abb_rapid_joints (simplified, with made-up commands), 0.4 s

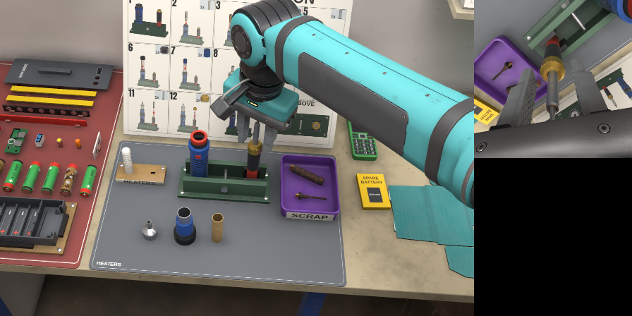R joints 4 8 95 0 77 65, 732 -43 134, -1 0 -100, 93 36 0, 37. Camera 291 372 814, 49 -42 -77, -60 -80 5
MoveAbsJ [3.7,7.9,95.2,0.1,77.1,65.0], v10, fine, tool0;
g_MoveTo 36.8;

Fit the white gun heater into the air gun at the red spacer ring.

MoveAbsJ [3.2,7.8,87.0,0.0,85.5,51.4], v200, fine, tool0;
